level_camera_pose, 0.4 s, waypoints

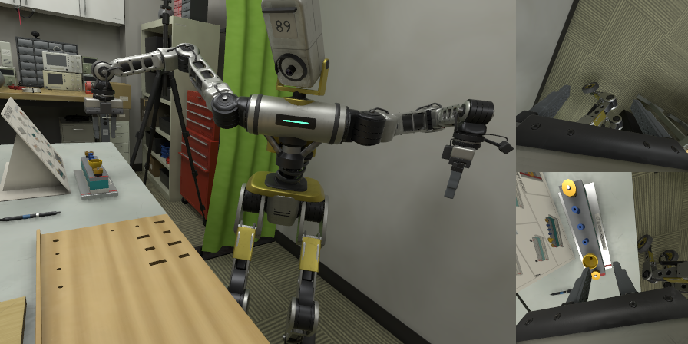R -504 245 1030, -1 100 1, 83 0 56, 40. L 563 234 779, 0 100 0, -60 0 -80, 110. Base. Camera 441, 3 30 95, 99 -11 0
R374561508499600501583500556040 L641559445500600500440500420110 B500500500

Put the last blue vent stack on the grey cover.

R384556500500600500583500556040
